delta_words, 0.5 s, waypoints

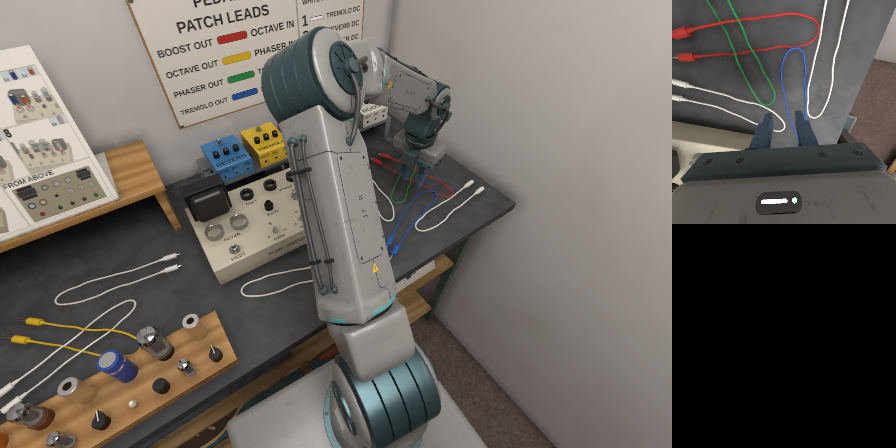R 193 560 623, 5 100 5, 76 -1 -65, 31. Base. Head -30 50. Camera 665, 0 76 65, 100 0 0

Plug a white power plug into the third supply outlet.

R right 57 down 61 away 52 tipaway 2 cw 16 tipright 1 close 4 B500500500
